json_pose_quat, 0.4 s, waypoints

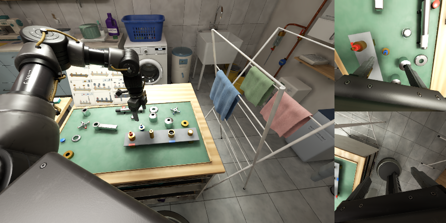R 340 -299 326, 0 0 -100, -42 -91 0, 110. L 503 370 139, -1 0 -100, 99 14 -1, 84. Base. Camera 123 34 652, 63 29 -72, 42 -91 0
{"right": {"position": [0.340, -0.299, 0.326], "rotation": [0.001, 0.976, -0.218, -0.002], "gripper": 0.110}, "left": {"position": [0.503, 0.370, 0.139], "rotation": [0.001, -0.656, -0.755, 0.004], "gripper": 0.084}, "base": [0.000, 0.000, 0.000]}

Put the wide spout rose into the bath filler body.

{"right": {"rotation": [-0.001, 0.977, -0.215, -0.001]}, "left": {"position": [0.588, 0.376, 0.109], "rotation": [-0.001, -0.768, -0.641, -0.001]}}
